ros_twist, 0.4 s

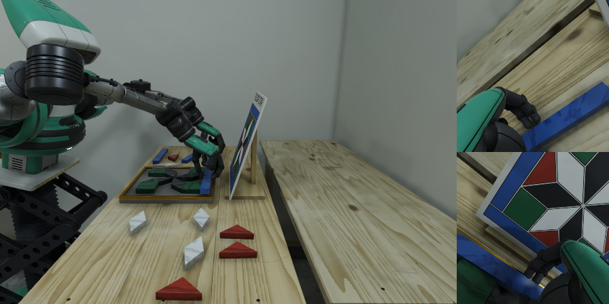R 583 -75 840, 1 1 -100, 100 1 1, 20, tips 15 29 124, 24 65 125, 7 64 125, -10 43 56, -22 42 51. L 575 247 818, -1 0 -100, -100 0 1, 35, tips 15 -22 124, 24 -72 125, 7 -72 125, -10 -40 66, -22 -39 60. Base. Camera 652 -926 1155, -1 96 -27, 100 1 0

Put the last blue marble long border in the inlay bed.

right_twist: {linear: {x: 0.002, y: -0.001, z: -0.009}, angular: {x: 0.07, y: 0.00, z: 0.00}}
right_gripper: {position: 0.006}
right_thumb: {thumb_x: 0.000, thumb_y: 0.000, thumb_z: 0.000}
right_index: {index_x: 0.000, index_y: 0.000, index_z: 0.000}
right_middle: {middle_x: 0.000, middle_y: 0.000, middle_z: 0.000}
right_ring: {ring_x: 0.000, ring_y: 0.000, ring_z: 0.000}
right_little: {little_x: 0.000, little_y: 0.000, little_z: 0.000}
left_twist: {linear: {x: 0.000, y: 0.000, z: 0.000}, angular: {x: 0.00, y: 0.00, z: 0.00}}
left_gripper: {position: 0.035}
left_thumb: {thumb_x: 0.000, thumb_y: 0.000, thumb_z: 0.000}
left_index: {index_x: 0.000, index_y: 0.000, index_z: 0.000}
left_middle: {middle_x: 0.000, middle_y: 0.000, middle_z: 0.000}
left_ring: {ring_x: 0.000, ring_y: 0.000, ring_z: 0.000}
left_little: {little_x: 0.000, little_y: 0.000, little_z: 0.000}
cmd_vel: {linear: {x: 0.000, y: 0.000}, angular: {z: 0.000}}
